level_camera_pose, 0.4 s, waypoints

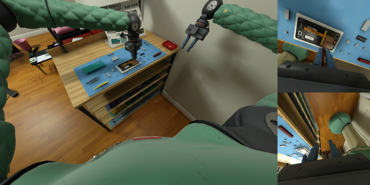R 305 347 573, -39 87 -31, 62 0 -79, 34. L -33 419 580, 0 100 -1, 69 0 72, 12. Base. Camera 504, 0 83 55, 100 0 0
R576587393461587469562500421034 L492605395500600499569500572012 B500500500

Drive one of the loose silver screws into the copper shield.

L492604395501600500491500600000
